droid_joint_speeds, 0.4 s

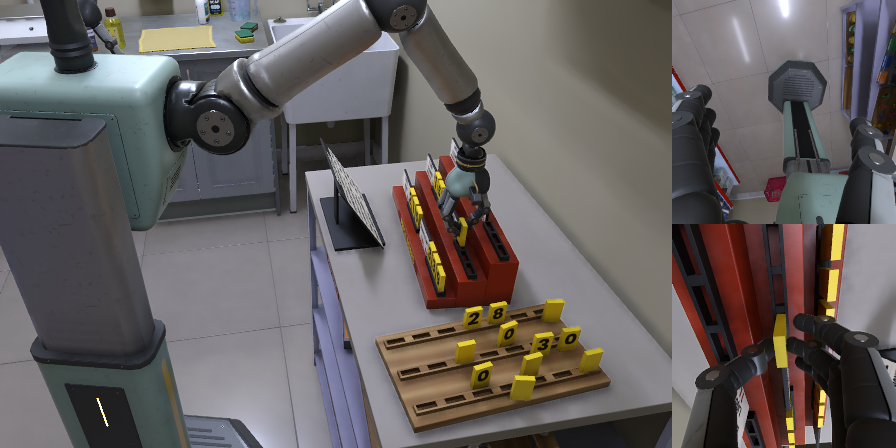R joints -2 129 -60 101 -25 29 -3, 232 -699 147, -1 0 -100, -17 98 0, 6, tips 0 -15 144, 23 18 147, 0 8 146, -23 18 147. L joints 156 33 -115 121 -75 53 -97, 382 150 433, 0 0 -100, 0 -100 0, 126, tips 0 76 145, 23 -74 147, 0 -74 147, -23 -74 147. Torso joints 794. Base. Camera -849 -524 890, 82 8 -57, 9 -100 0

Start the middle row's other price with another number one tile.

[-0.01, -0.02, 0.01, 0.03, 0.01, -0.08, 0.00, 1.00, 0.000, 0.000, 0.000, 0.000, 0.000, 0.000, 0.000, 0.000, 0.000, 0.000, 0.000, 0.000, 0.00, 0.00, 0.00, 0.00, 0.00, 0.00, 0.00, 0.00, 0.000, 0.000, 0.000, 0.000, 0.000, 0.000, 0.000, 0.000, 0.000, 0.000, 0.000, 0.000, 0.000, 0.000, 0.000, 0.000]
